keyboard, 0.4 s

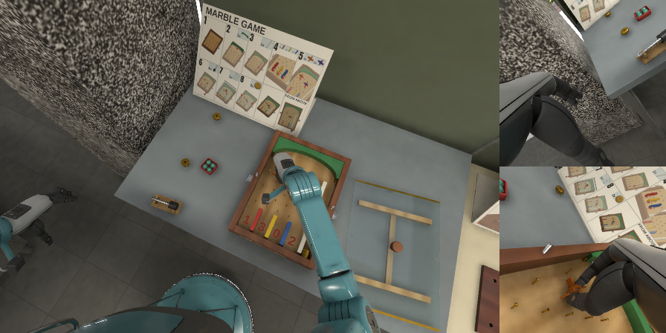R 100 767 303, 0 100 4, -14 -4 99, 3, tips 15 33 124, 16 57 126, 6 45 63. L -478 681 146, 0 100 0, -23 0 -97, 96, tips 15 12 123, 21 -106 124, 4 -106 125. Base. Camera 808, 1 92 40, 100 -1 0

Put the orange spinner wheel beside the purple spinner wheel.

R> z3 thumb -1 -12 3 index -2 12 3
